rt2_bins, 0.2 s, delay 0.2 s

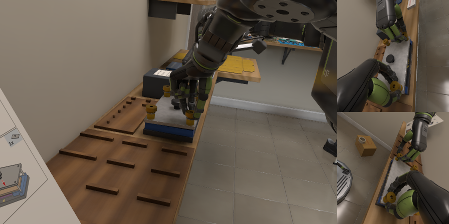R 389 -146 73, -1 0 -100, 13 99 0, 21, tips 14 28 124, 24 64 125, 6 64 125, -9 40 61, -21 40 55. L 389 36 77, -1 1 -100, -57 82 2, 19, tips 17 -28 124, 23 -62 125, 6 -63 124, -9 -40 59, -21 -40 53. Base. Camera 330 717 327, 15 -92 -35, -97 -20 10

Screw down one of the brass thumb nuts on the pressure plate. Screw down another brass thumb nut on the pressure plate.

0 128 128 127 125 128 76 241 128 130 128 128 128 128 128 128 128 129 129 127 128 128 127 127 128 128 128 129 74 243 128 128 128 128 128 128 128 128 128 128 128 128 128 128 128 128 128 128
